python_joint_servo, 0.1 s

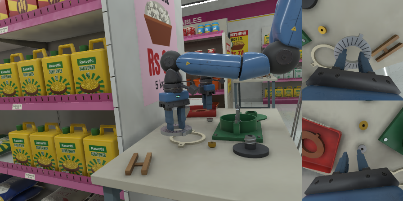R joints -3 5 92 -1 -97 -36, 467 -195 913, 0 -1 -100, -63 77 -1, 28. L joints 8 9 91 0 -100 -44, 489 271 936, 0 1 -100, 60 80 0, 37. Torso joints 830. Base. Camera 246 954 1140, 43 -89 -14, -90 -42 -9
right.servo_j([-0.058, 0.082, 1.608, -0.011, -1.687, -0.628])
right.gripper.move(0.028)
left.servo_j([0.132, 0.154, 1.591, -0.005, -1.743, -0.773])
left.gripper.move(0.037)
torso.move(0.830)
base.move(0.000, 0.000, 0.000)

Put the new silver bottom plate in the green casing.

right.servo_j([-0.128, 0.051, 1.604, -0.003, -1.653, -0.563])
left.servo_j([0.031, 0.074, 1.733, -0.006, -1.807, -0.551])
left.gripper.move(0.050)
